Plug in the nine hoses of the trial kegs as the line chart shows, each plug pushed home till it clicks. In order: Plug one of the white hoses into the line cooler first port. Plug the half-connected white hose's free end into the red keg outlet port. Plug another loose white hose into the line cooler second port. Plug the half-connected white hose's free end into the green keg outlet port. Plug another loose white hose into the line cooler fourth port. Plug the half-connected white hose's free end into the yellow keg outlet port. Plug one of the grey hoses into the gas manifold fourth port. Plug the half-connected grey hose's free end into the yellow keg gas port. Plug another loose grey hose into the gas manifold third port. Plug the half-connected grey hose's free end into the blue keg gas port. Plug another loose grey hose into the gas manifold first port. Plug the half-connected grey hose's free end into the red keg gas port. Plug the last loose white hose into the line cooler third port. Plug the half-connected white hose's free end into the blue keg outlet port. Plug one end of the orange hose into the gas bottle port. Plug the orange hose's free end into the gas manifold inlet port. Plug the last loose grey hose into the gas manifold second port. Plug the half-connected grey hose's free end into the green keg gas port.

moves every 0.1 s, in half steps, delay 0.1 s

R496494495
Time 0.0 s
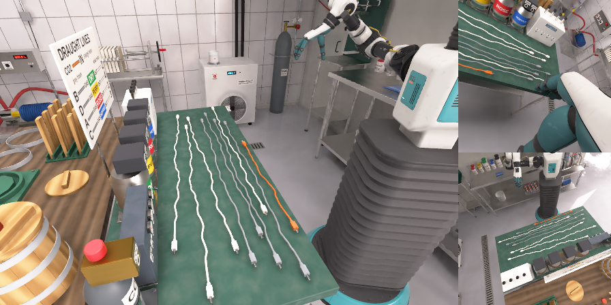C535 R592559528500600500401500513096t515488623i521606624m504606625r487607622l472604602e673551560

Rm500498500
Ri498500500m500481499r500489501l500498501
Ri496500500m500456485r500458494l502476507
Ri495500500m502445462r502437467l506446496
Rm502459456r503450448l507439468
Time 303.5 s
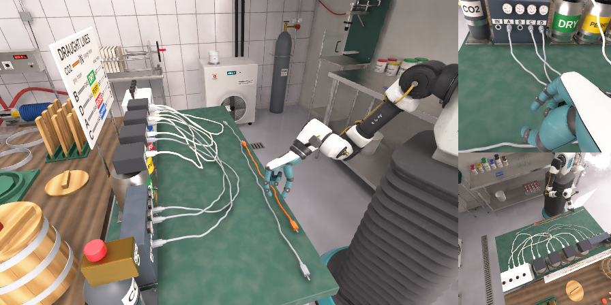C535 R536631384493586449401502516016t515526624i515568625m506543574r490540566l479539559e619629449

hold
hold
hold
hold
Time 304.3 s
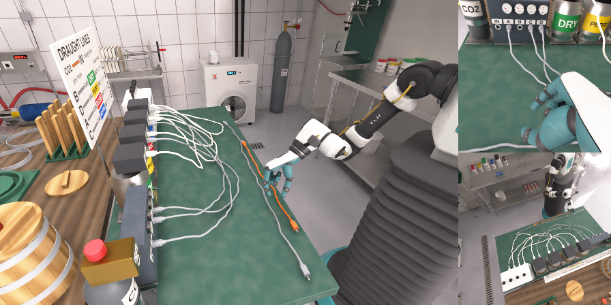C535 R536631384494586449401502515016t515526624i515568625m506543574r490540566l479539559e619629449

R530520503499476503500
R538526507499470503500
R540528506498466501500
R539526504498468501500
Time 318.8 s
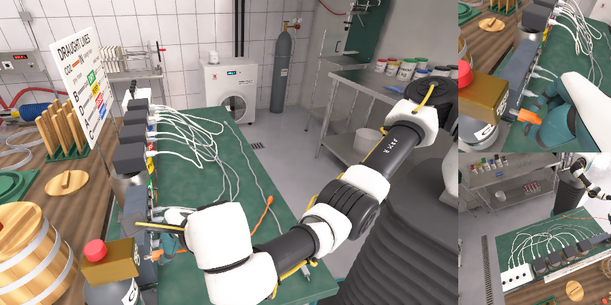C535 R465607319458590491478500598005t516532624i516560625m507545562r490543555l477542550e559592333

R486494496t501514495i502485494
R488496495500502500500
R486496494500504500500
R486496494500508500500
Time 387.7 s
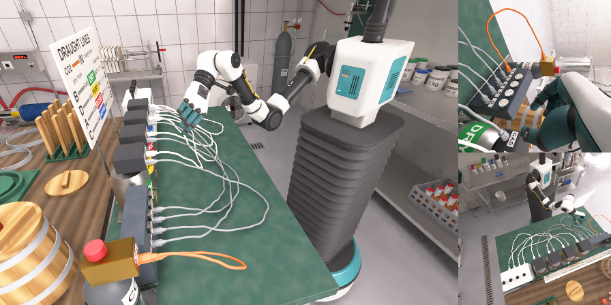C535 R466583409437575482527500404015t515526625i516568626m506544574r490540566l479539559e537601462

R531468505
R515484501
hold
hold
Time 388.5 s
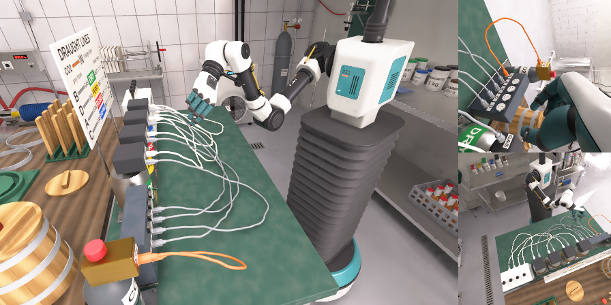C535 R471579411437576482527500404015t515526625i516568626m506544574r490540566l479539559e539600459

hold
hold
hold
hold
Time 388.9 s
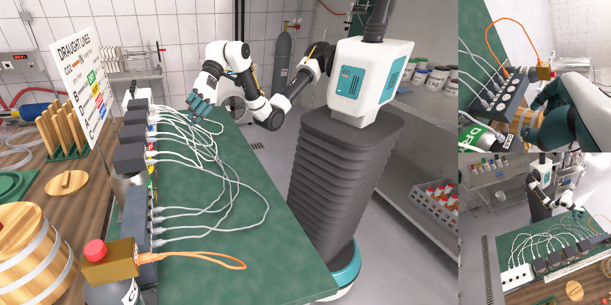C535 R471578410437576482527500404015t515526625i516568626m506544574r490540566l479539559e539600459

done
